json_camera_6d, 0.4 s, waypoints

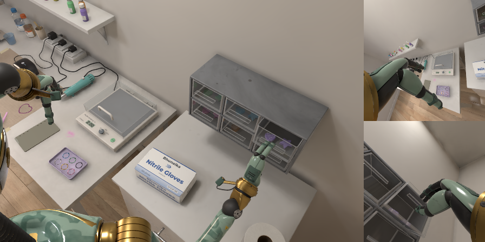R 250 82 822, 63 -50 59, 9 -71 -70, 20, tips 13 24 104, 18 57 105, 3 56 105. L -317 -39 699, 0 64 77, 9 77 -63, 81, tips 13 10 103, 18 -89 104, 3 -89 105. Camera 1838, 0 -64 -77
{"right": {"position": [0.250, 0.082, 0.822], "rotation": [-0.771, -0.493, 0.404, 0.091, -0.712, -0.697], "gripper": 0.020, "thumb": [0.013, 0.024, 0.104], "index": [0.018, 0.057, 0.105], "middle": [0.003, 0.056, 0.105]}, "left": {"position": [-0.317, -0.039, 0.699], "rotation": [0.995, -0.071, 0.063, 0.095, 0.768, -0.634], "gripper": 0.081, "thumb": [0.013, 0.010, 0.103], "index": [0.018, -0.089, 0.104], "middle": [0.003, -0.089, 0.105]}}

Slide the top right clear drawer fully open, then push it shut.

{"right": {"position": [0.257, 0.075, 0.828], "rotation": [-0.770, -0.493, 0.404, 0.091, -0.712, -0.696], "gripper": 0.008, "thumb": [0.013, 0.028, 0.104], "index": [0.018, 0.054, 0.105], "middle": [0.004, 0.053, 0.105]}, "left": {"position": [-0.317, -0.039, 0.698], "rotation": [0.995, -0.071, 0.063, 0.095, 0.767, -0.634], "gripper": 0.081, "thumb": [0.013, 0.010, 0.103], "index": [0.018, -0.089, 0.104], "middle": [0.003, -0.089, 0.105]}}
